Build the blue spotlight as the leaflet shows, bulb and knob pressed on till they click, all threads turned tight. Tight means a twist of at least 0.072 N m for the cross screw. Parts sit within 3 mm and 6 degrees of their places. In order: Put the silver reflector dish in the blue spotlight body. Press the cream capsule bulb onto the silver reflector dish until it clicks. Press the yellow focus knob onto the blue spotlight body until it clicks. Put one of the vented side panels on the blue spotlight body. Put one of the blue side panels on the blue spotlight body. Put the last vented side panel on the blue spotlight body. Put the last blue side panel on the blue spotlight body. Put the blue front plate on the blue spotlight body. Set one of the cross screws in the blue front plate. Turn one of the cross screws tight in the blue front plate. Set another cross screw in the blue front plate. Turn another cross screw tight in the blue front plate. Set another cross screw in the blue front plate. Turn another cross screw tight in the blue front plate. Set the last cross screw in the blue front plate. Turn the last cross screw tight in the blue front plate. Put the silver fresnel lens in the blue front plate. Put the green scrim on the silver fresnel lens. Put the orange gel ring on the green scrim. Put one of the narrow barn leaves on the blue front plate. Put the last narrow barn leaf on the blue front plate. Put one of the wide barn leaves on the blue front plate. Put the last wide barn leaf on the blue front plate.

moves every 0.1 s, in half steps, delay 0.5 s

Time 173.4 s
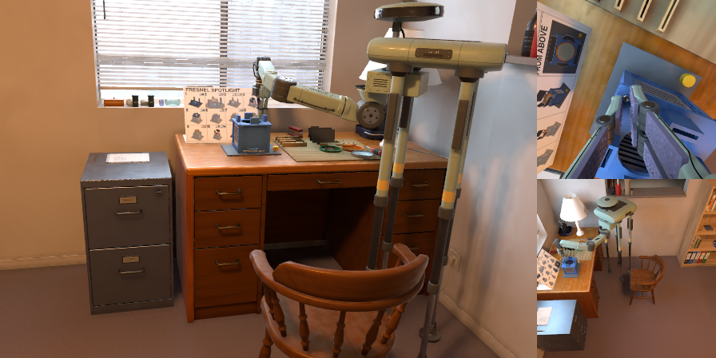C517 R496596830500600500552500414008e520553745

R504502504500618500500
R504502504500598500500
R504502503500552500500
hold
R500502500500502500500
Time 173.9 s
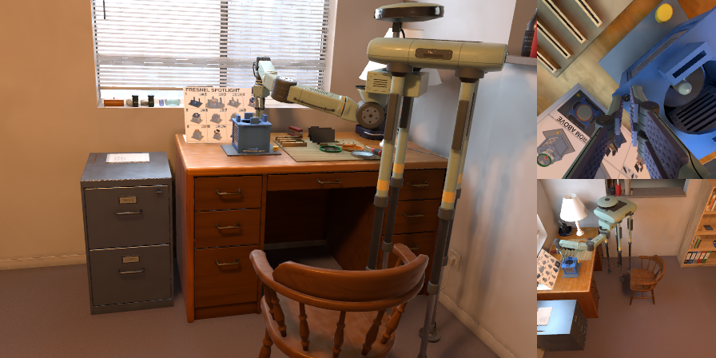C517 R496596832500600500446500416008e520553747

hold
hold
R500502500500498500510
R500502500500498500507
hold
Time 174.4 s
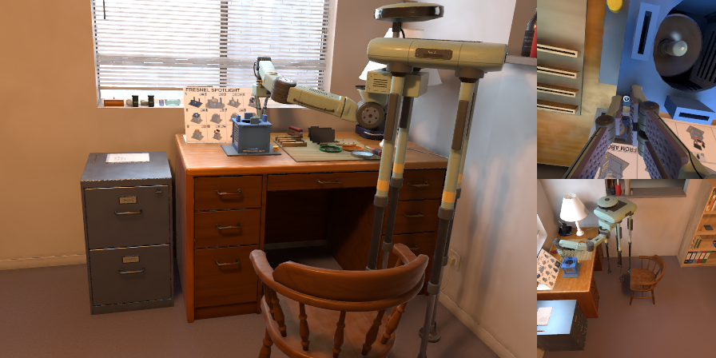C517 R497596832500600500409500458008e520555747

hold
R498504501500482500500
R497502499500438500500
R494502496500400500500
R495502494500384500500
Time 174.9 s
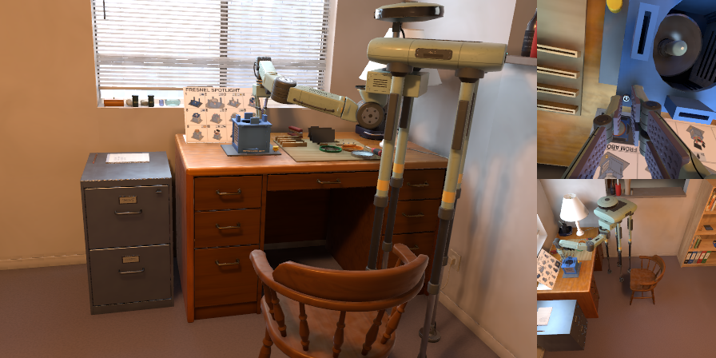C517 R497596832500600500409500459014e520555747

R497502495500384500500
R499502494500384500500
R499502494500384500500
R501502493500386500500
R502502495500386500500
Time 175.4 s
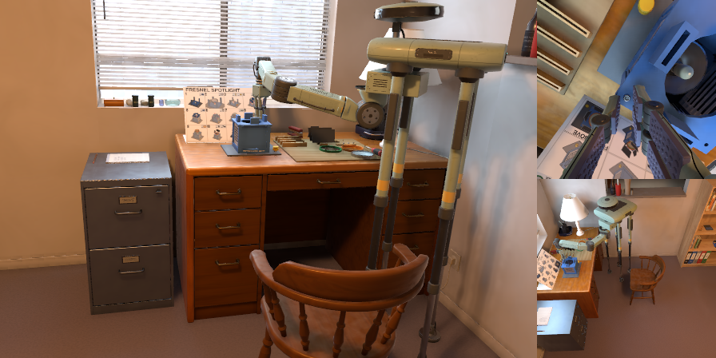C517 R496596832500600500442500419015e520554747

R503502496500386500500
R505504497500388500500
R505504497500384500500
R505504497500382500500
R506504499500386500500
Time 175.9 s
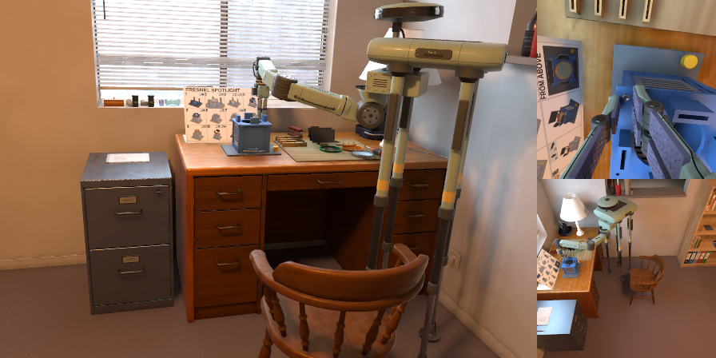C517 R496596830500600500546500411015e520551745

R505504502500386500500
R506504504500384500500
R506504504500386500500
R504504504500386500500
R500504504500386500500
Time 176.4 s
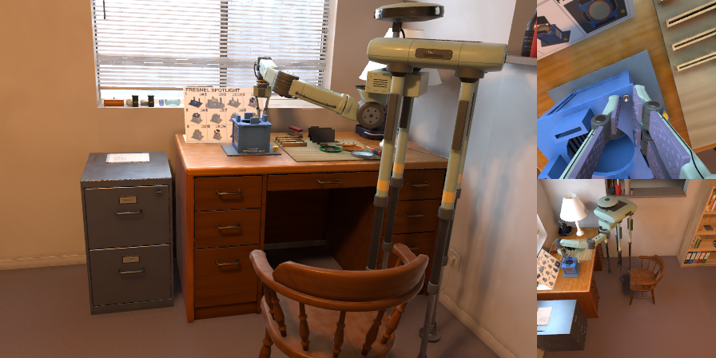C517 R497596829500600500600500498015e521547743

R501506506500384500500
R498506505500404500500
R500506504500446500500
R501506502500484500485
hold
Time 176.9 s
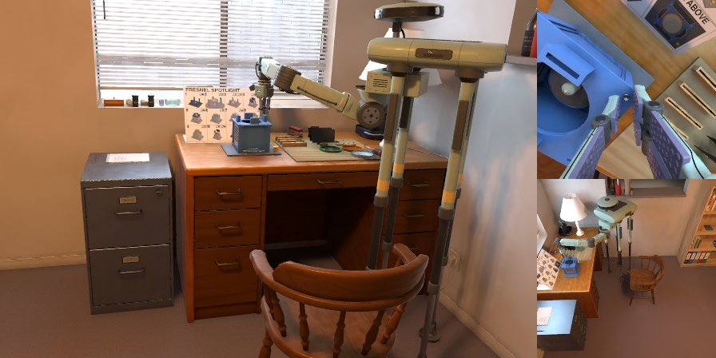C517 R499596830500600500548500588015e523542743

R501506502
hold
hold
hold
R500504500500520500500
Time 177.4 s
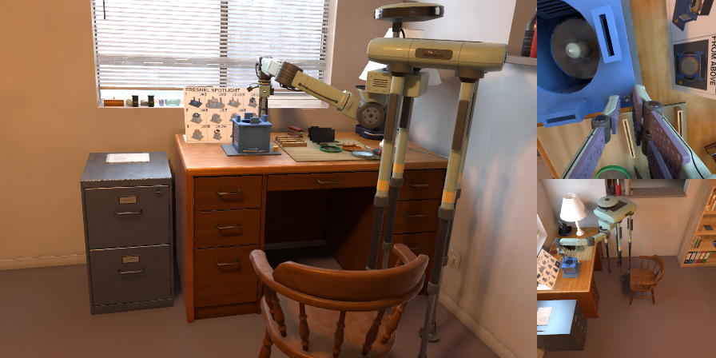C517 R499596831500600500493500600014e524539744

R501504497500564500500
R500504496499602498500
R497504495499616498500
R497504495500616500500
R496504496500618500500
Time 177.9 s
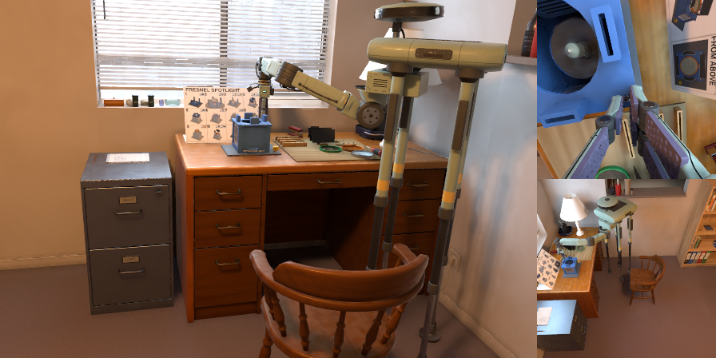C517 R499596831500600500495500600008e524539744

R494504496499620498500
R495504498499618498500
R493504499500618500500
R494504501500618500500
R494504501500620500500
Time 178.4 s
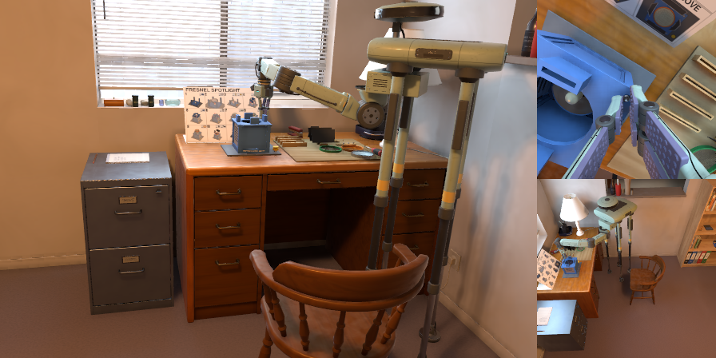C517 R498596830499600500577500564008e523543743

R495504503500618500500
R496504504500618500500
R496504506500616500500
R496504506500608500500
R498504505500592500500
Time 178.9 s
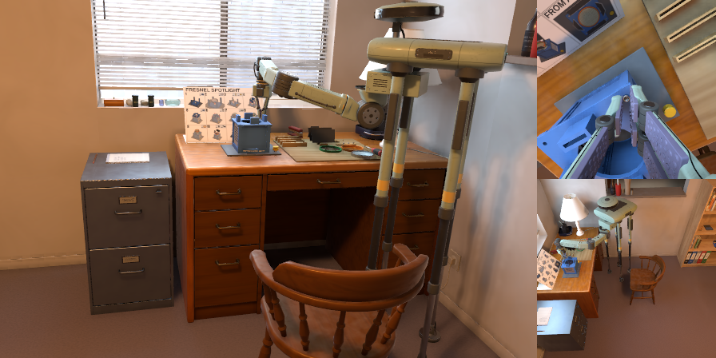C517 R497596830500600500592500461008e521548743

R497504504500570500500
R499504503500548500500
R499504503500532500500
R499504503500522500500
R498504501500516500500
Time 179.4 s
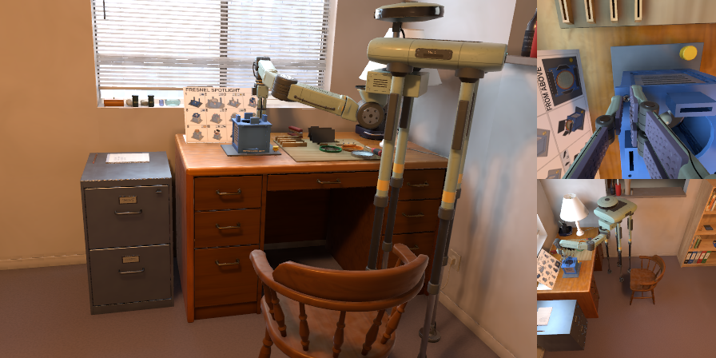C517 R496596831500600500513500401008e520551745

hold
hold
R500500500500500500500
hold
hold
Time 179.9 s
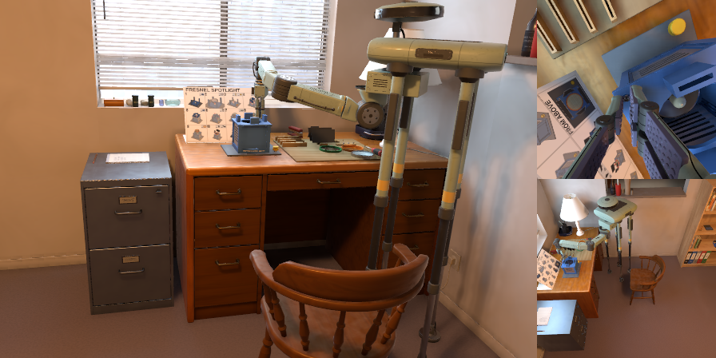C517 R496596831500600500479500402008e520552746

hold
R500500500500500500500
hold
hold
hold
hold
R500500500500500500511
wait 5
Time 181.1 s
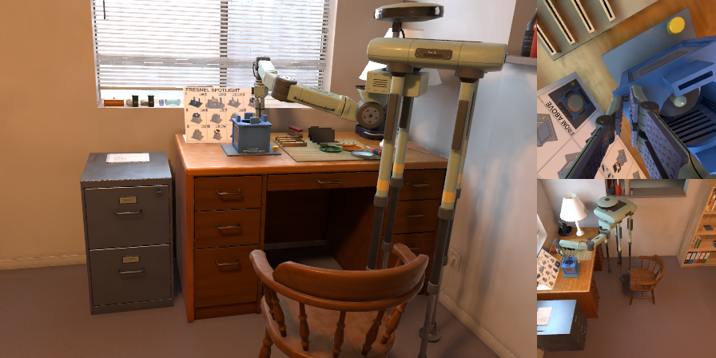C517 R496596831500600500479500402008e520552746

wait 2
R500500500500502500500
R500494500500504500500
R507480501
R520470503500498500500
R549478509500494500500
R573494512500492500500
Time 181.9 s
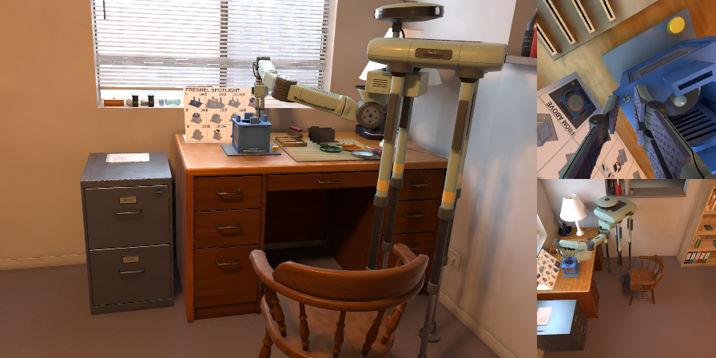C517 R496596831500600500478500402019e520552746

R593504516500488500500
R602506515500484500500
R607508515500482500500
R607508515499482498500
R607508517501480497500
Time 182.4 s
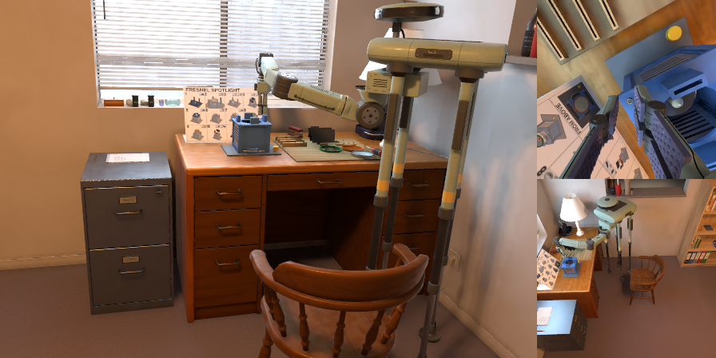C517 R501592832500600500479500402019e521550746

R605508516501478497500
R607508517499478498500
R605508516500478500500
R607508515500478500500
R605508516501478497500
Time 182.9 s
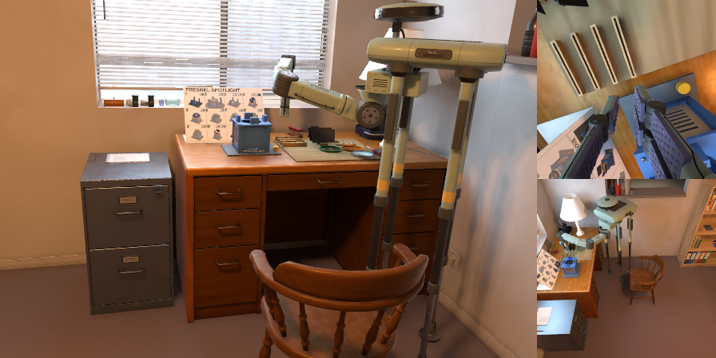C517 R528593837499600500493500400019e522548748

R607508517501478497500
R603508517499480498500
R605510516500480500500
R602514515502480499500
R596530512501484497500
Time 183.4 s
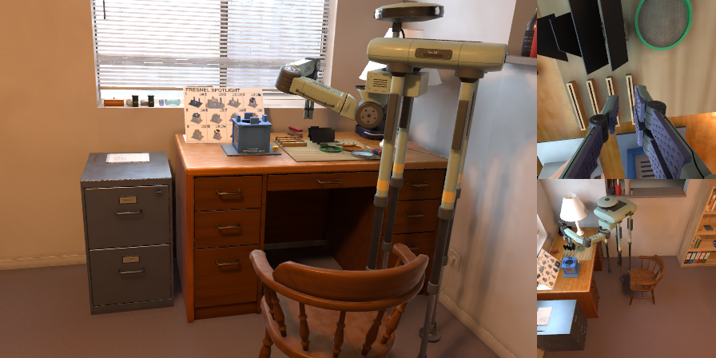C517 R557595841499600500514500401019e525544758

R578554512499488498500
R547580508
R522594507502498499500
R515586517502496499500
R522568529502496499500
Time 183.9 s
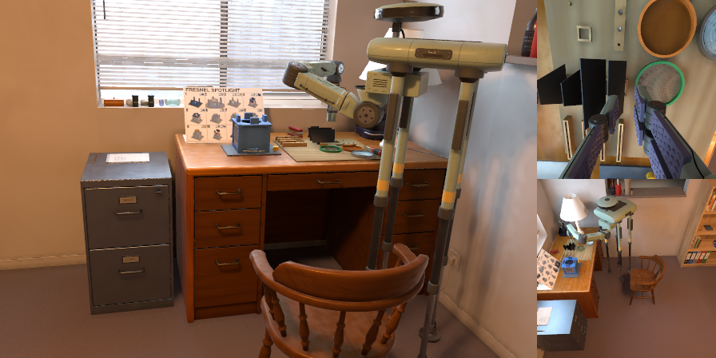C517 R586598846499600500533500406019e533540773

R526540538502496499500
R523516536500496500500
R514504522
hold
R500498500502500499500
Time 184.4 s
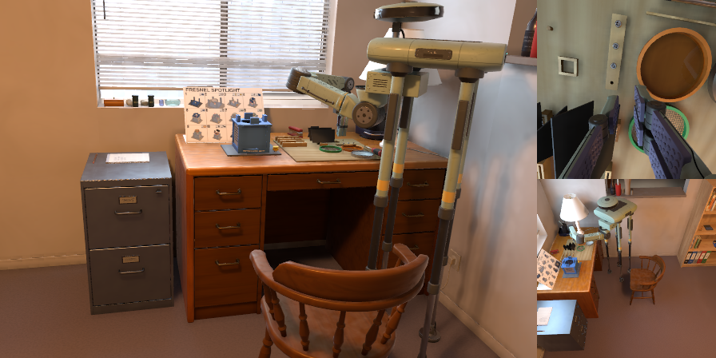C517 R599619849500600499540500408019e537548784

hold
R500502500
R499512498
R499520498
R499522498
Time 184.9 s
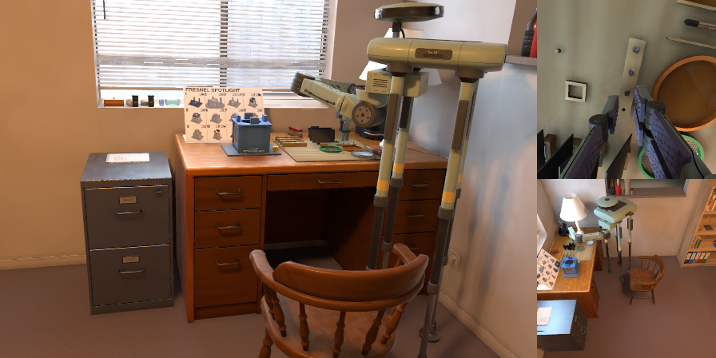C517 R604624856500600499542499409019e542551792

R499522498
hold
R500504500
R501500502500500500481
hold
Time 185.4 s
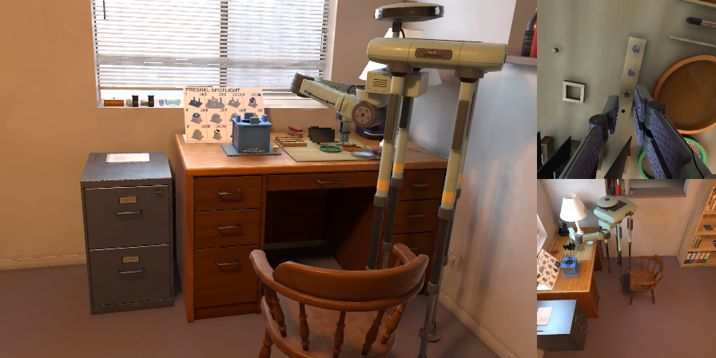C517 R604626856500600500542500409019e542553791

hold
hold
hold
hold
hold
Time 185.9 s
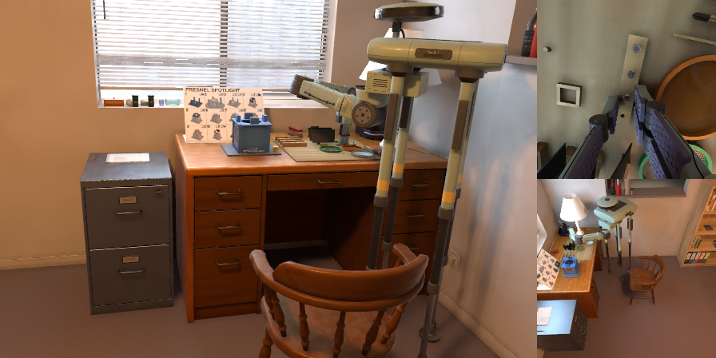C517 R603629856500600500542500409019e541554792

hold
R500482500
R500466496500498500500
R496472484500494500500
R490484471500486500500
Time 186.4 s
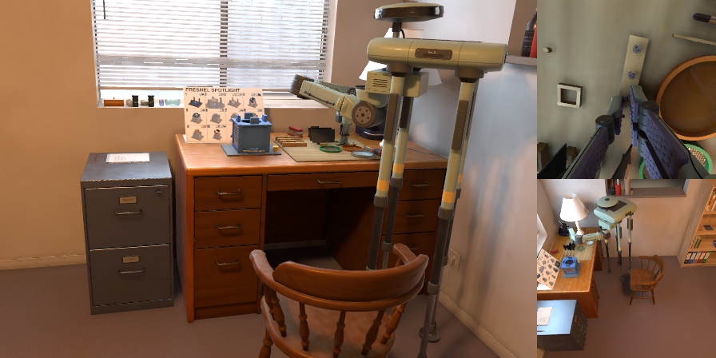C517 R603629856500600500542500409008e542554792

R486478460500478500500
R486460455500474500500
R491430469498482501500
R494406488497492499500
R480400492497486499500e491482478
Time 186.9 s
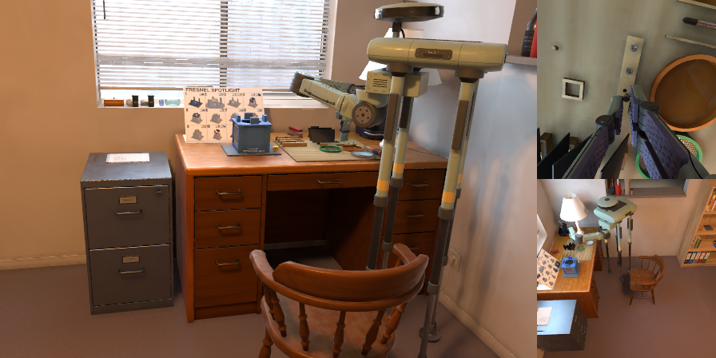C517 R603624854500600500544500410008e541551790

R461408484500472500500e482488464
R437438474500454500500e476480445
R421460468498438501500e467494436
R418480467498432501500e465512439
R420488466498430501500e469504435
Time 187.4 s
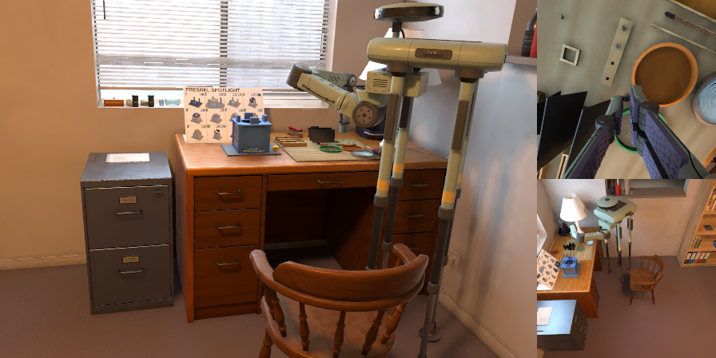C517 R600610846500600500558500419008e537542781

R428492469498432501500
R431490470498430501500
R432492472500430500500e484498441
R432492472500430500500e481514449
R435492474500432500500e488504450
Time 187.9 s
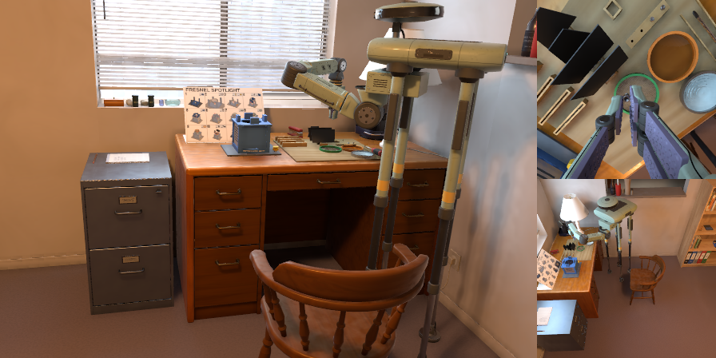C517 R586594840500600501585500448008e530541766

R437492474500430500500e496488448
R439492473498430501500e500484451
R440492474498432501500e500488455
R438492475498430501500e494508461
R438492475500430500500e494510462
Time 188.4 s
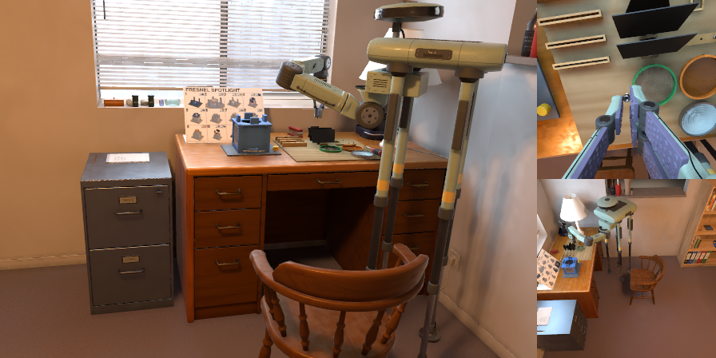C517 R566591831500600500599499512008e525540749

R440494474501432502500e502494461
R442492474499430503500
R442492474498430501500
R440492474500430500500e500500469
R438492475500430500500e494516471
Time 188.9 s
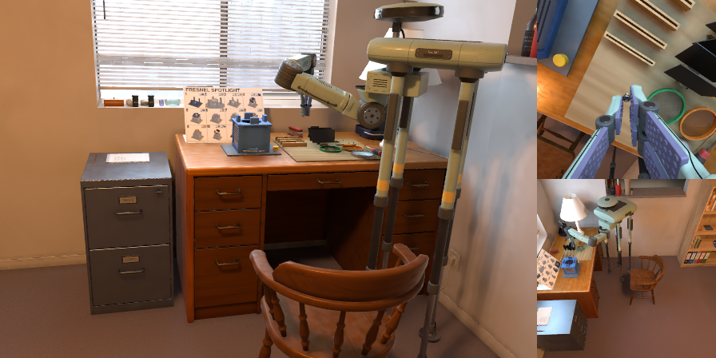C517 R549589824500600500571500571008e523539736

R437492474500430500500e500506473
R437492474500432500500
R435492474499430503500
R435492473499430503500
R434490471500432500500e502504481
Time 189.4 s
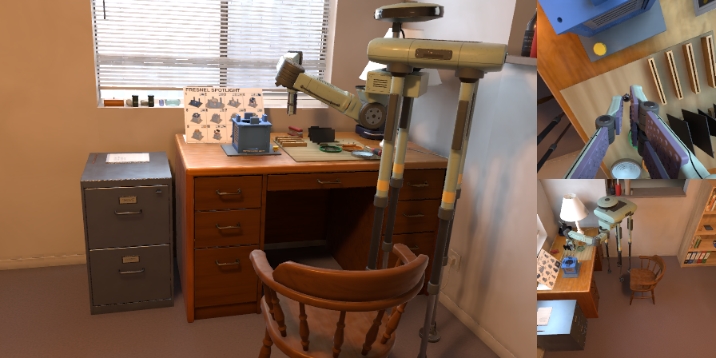C517 R531587816500600500505500600008e524537726

R430490468500430500500e495520485
R428492469500432500500e498508487
R423492467498430501500e504492491
R420490466499430503500e506488495
R411490462499430503500
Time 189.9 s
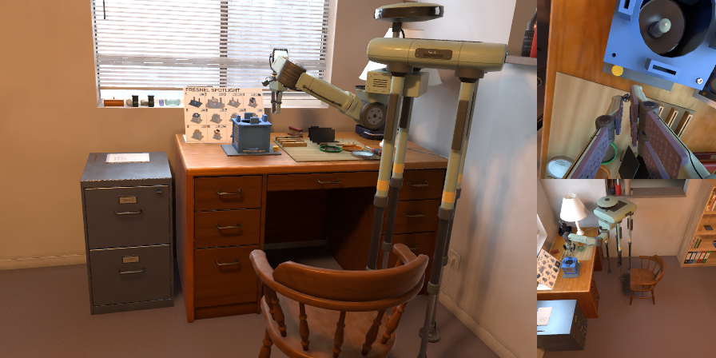C517 R513585808500600500442500582008e526535720

R409494463501436502500
R418514466501448502500
R434538471501462502500
R461550484500478500500
R486546494
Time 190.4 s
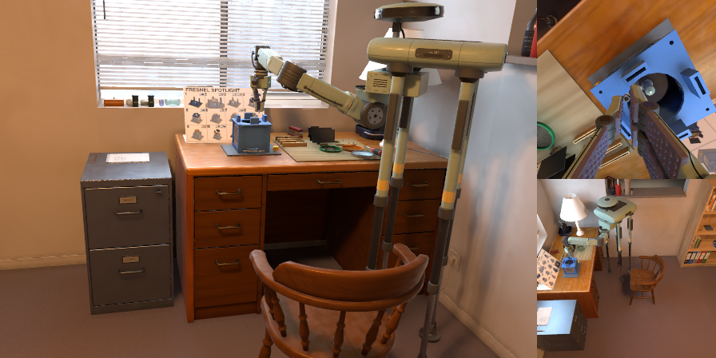C517 R493582799500600500404500528008e526536717

R498528501499500503500
hold
R500500500
hold
hold
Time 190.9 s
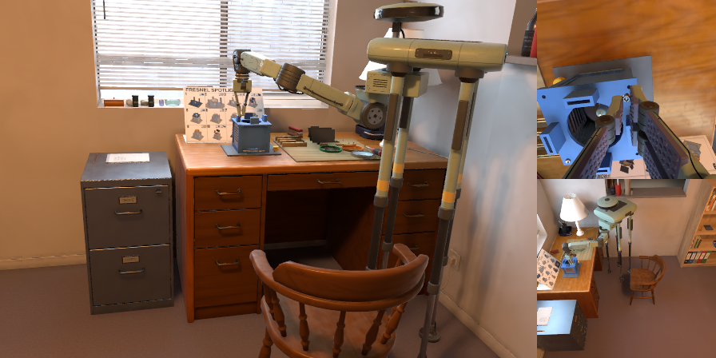C517 R474586791501600500401501486008e525539717

R500504500
R500508500
R500510500
R500510500
R500510500
R500512500
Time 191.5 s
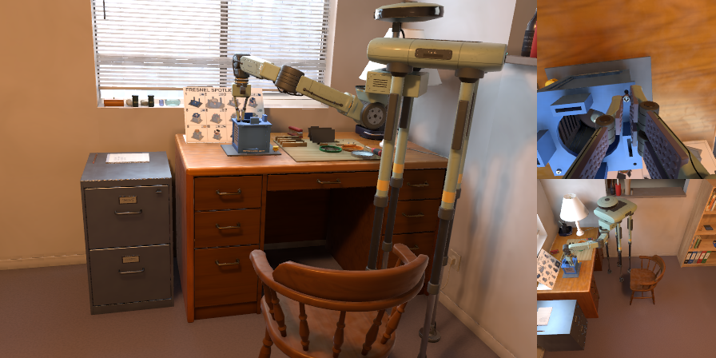C517 R473591791500600500401500485008e524540717

R500512500
R500510500
R500510500
R501510502
R500500500
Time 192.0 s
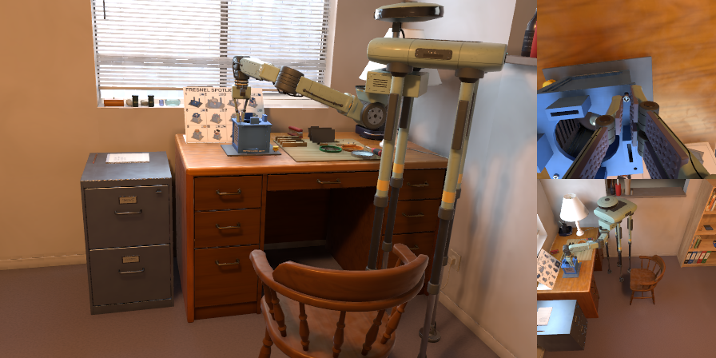C517 R473594791500600500401500485008e524541716

hold
hold
hold
hold
hold
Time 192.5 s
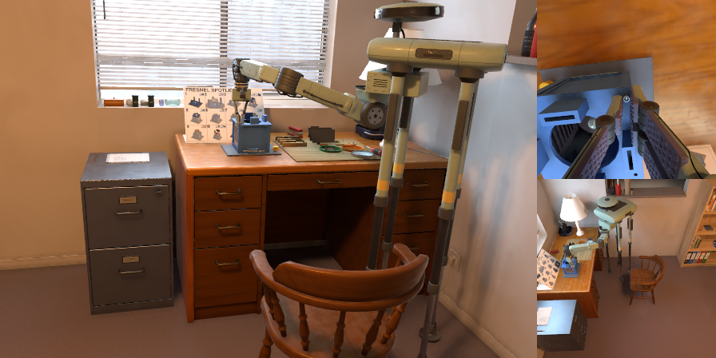C517 R473596791499600500401499485008e524542716

R503500501500548500500
R507500501499596498500
R506500499499612498500
R508500498500614500500
R507500496502616499500
R504500496500616500500
R504500496500616500500
R502500495499614498500
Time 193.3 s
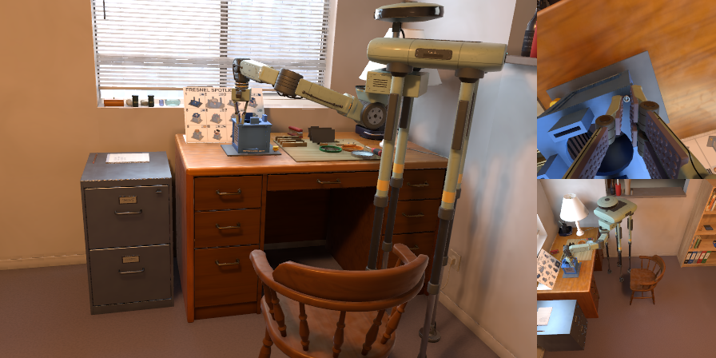C517 R474596791500600500402500520008e523544716

R502500495499616498500
R500500496500616500500
R500500496500618500500
R498500496500616500500
R496500497499616498500
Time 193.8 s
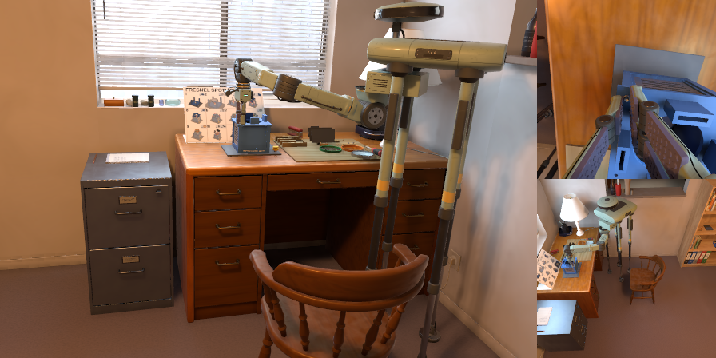C517 R475596790499600500472500596008e522548713

R496500497499616498500
R496500500502616499500
R496500500502614499500e499496503
R496500502500616500500
R496500502500614500500
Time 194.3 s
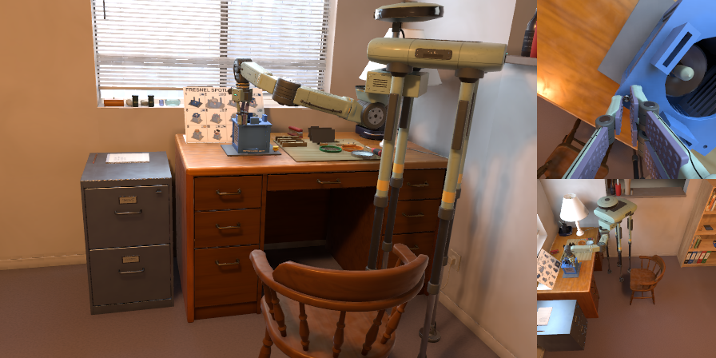C517 R475596788499600500573501569008e522551712

R497500504499614498500
R498500505499618498500
R499500507500614500500
R499500507500616500500e501492506
R501500506500616500500e503482505
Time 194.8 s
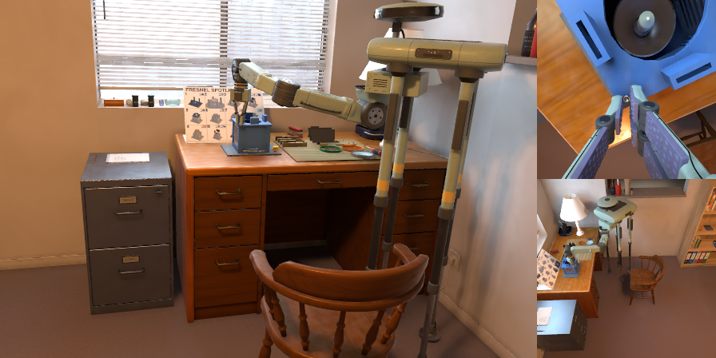C517 R473596787500600500594500467008e521553713

R502500508500618500500
R504500507500616500500
R505500506500606500500
R504500503500566500500
hold
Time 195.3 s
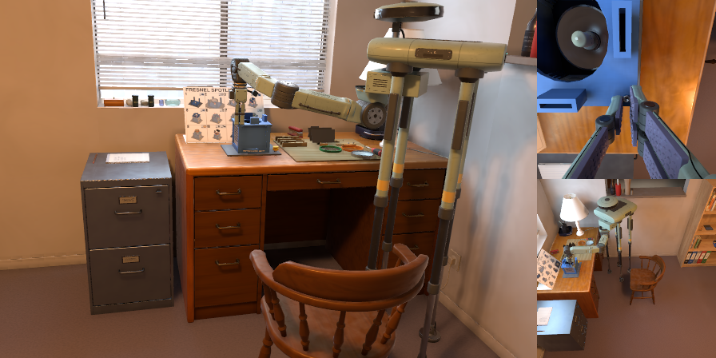C517 R472596789500600500515500401008e521554715

R501500502500504500500
hold
R500500500500500500510
R500500500500500500507
hold
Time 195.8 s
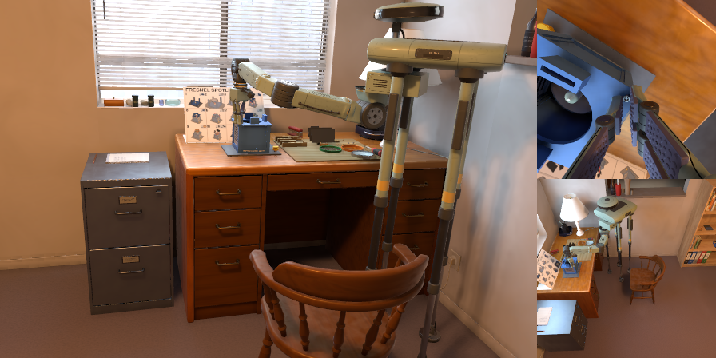C517 R472596790500600500429500430008e520554716

R500502500
R500502500500492500500
R498502496500450500500
R497500495500406500500
R497500495500386500500
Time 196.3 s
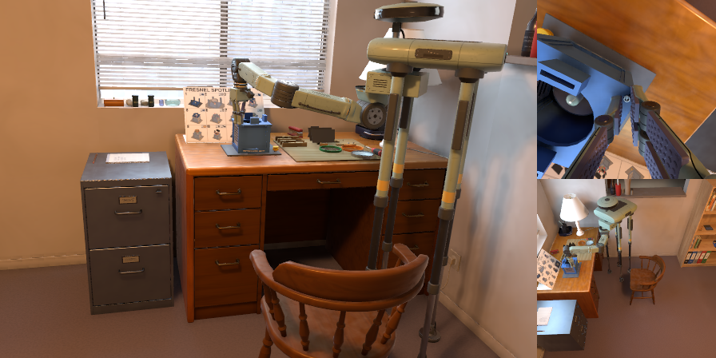C517 R472596790500600500427500431013e520554716

R499500494500382500500
R499500494500382500500
R501500493500384500500
R502498495500384500500
R504498496500382500500
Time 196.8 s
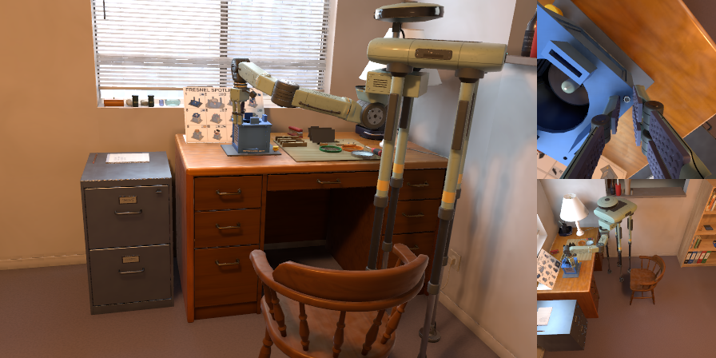C517 R472596790500600500456500410015e521553716

R504500496500382500500
R505500497502384499500
R506498499500384500500
R506498499500382500500
R507500501500384500500
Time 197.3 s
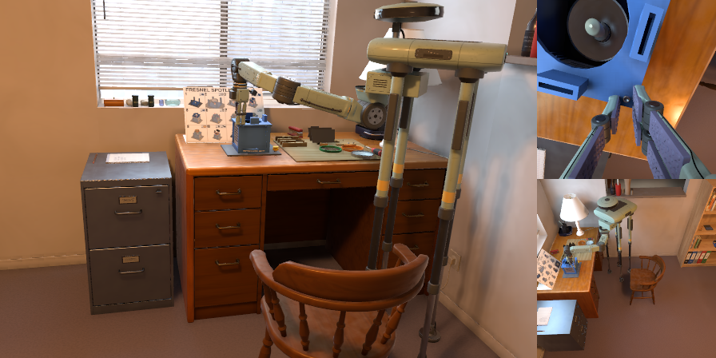C517 R472596788500600500561500420015e522550714

R505500502500384500500
R504500504500384500500
R504498504500384500500
R503500505500382500500e505486502
R501500506500382500500e499500503
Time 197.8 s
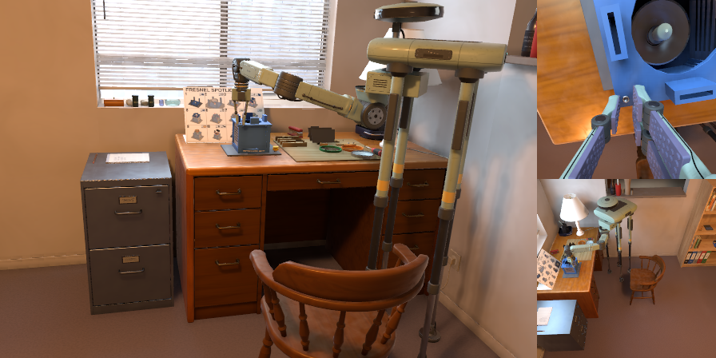C517 R474596788500600500600500508015e523545713

R501500506500386500500
R499500507500386500500e500500504
R498498505500382500500e496506506
R496500504500380500500
R494500505500380500500e497502508
